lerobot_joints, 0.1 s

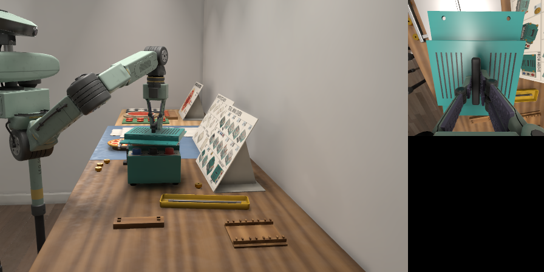R joints 22 119 -67 100 -57 105 -16, 565 255 226, 0 -1 -100, 97 25 0, 15. Torso joints 617. Base. Camera 1199 -1028 473, -32 93 -20, 94 33 2
{"j1.pos": 22.1, "j2.pos": 119.0, "j3.pos": -67.0, "j4.pos": 99.9, "j5.pos": -56.6, "j6.pos": 105.0, "j7.pos": -16.1, "grip.pos": 13, "t1.pos": 616.7, "forward.pos": 0.0, "left.pos": 0.0, "turn_left.pos": 0.0}

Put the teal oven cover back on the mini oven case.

{"j1.pos": 12.6, "j2.pos": 118.1, "j3.pos": -66.9, "j4.pos": 97.0, "j5.pos": -58.1, "j6.pos": 106.5, "j7.pos": -13.8, "grip.pos": 6, "t1.pos": 618.1, "forward.pos": 0.1, "left.pos": -0.1, "turn_left.pos": 0.0}
